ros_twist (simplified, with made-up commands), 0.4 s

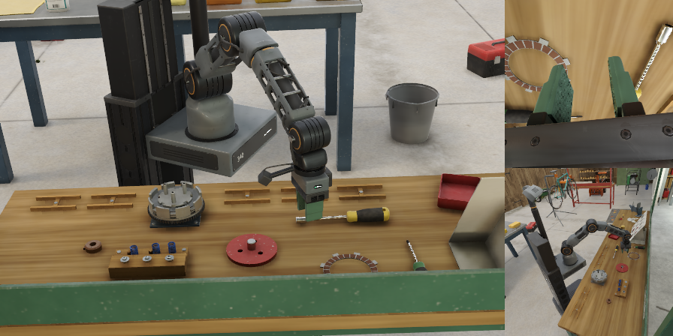R 515 -325 910, 0 0 -100, -71 70 0, 39. Base. Camera 1025 -1490 1740, -43 76 -49, 88 47 -4

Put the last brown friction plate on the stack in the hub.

twist: {linear: {x: 0.152, y: -0.015, z: -0.112}, angular: {x: 0.00, y: 0.01, z: 0.20}}
gripper: {position: 0.039}
cmd_vel: {linear: {x: 0.000, y: 0.000}, angular: {z: 0.000}}
